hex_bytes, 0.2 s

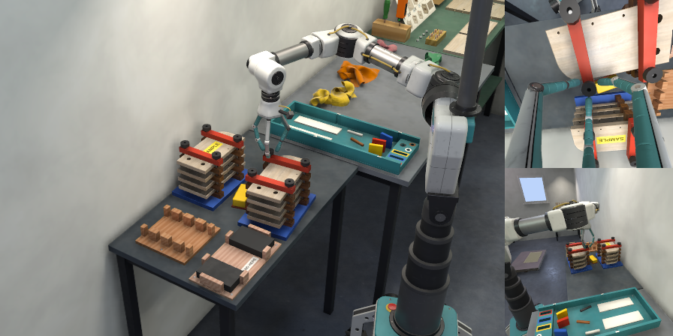R 58 1240 1888, 0 100 0, -94 0 -35, 41, tips 0 -27 200, 23 13 200, -23 13 199. Base. Camera 1437, 0 57 82, 100 0 0

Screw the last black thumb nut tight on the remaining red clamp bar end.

809805800801805838CDC8008467FF7C17DB7FF82F7EC80E800800800
